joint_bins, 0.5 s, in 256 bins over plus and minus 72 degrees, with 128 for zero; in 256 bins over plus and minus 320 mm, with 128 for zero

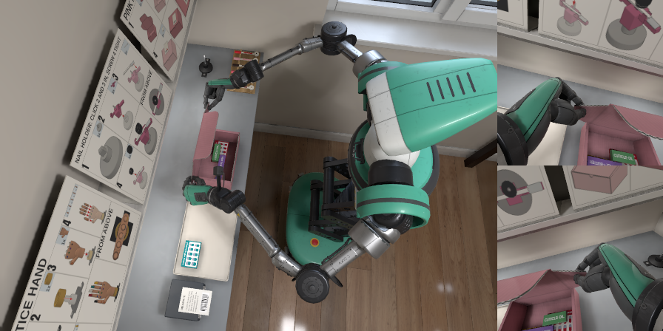R joints 70 59 -69 99 48 -37 96, 644 -182 181, 32 67 -67, 90 -44 0, 0, tips 14 39 123, 17 51 125, 7 44 64, -10 41 57, -22 41 51. L joints 62 46 -57 98 41 -46 93, 650 114 182, 30 -68 -67, -91 -41 1, 0, tips 13 -40 124, 16 -53 126, 6 -45 63, -10 -42 56, -22 -41 51. Torso joints 243. Base. Camera 440 517 1324, 2 -38 -92, -99 -12 3

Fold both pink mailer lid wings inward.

122 117 130 145 84 79 183 0 129 127 128 128 128 128 128 128 128 128 128 128 128 128 128 122 114 129 142 84 83 174 0 129 128 128 128 128 128 128 128 128 128 127 127 128 127 128 128 128 128 128
